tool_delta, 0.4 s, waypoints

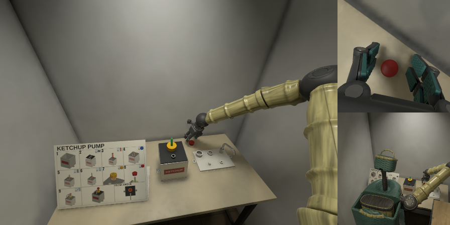R 166 636 710, -18 92 36, 89 -1 46, 66. Camera 693, 0 51 86, 100 0 0

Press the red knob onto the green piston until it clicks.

R485500526500500500500
